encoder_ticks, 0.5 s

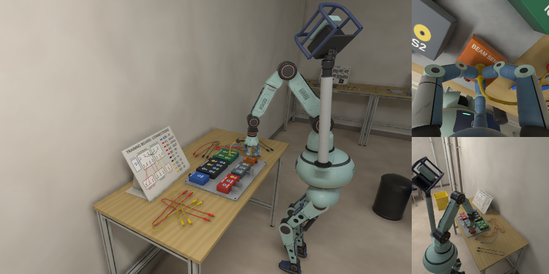R joints -23 25 125 -8 23 113, 346 156 880, 0 -1 -100, 12 -99 1, 8, tips 0 -12 131, 10 6 132, -11 6 131. Torso joints 290. Base. Camera -194 1598 1661, 48 -78 -39, -85 -52 0
1782,2338,3473,1962,2314,3339,8,0,-12,131,10,6,132,-11,6,131,290,0,0,2048

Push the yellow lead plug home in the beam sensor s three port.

1782,2328,3473,1965,2325,3335,22,0,-19,132,17,9,133,-17,10,132,290,0,0,2048
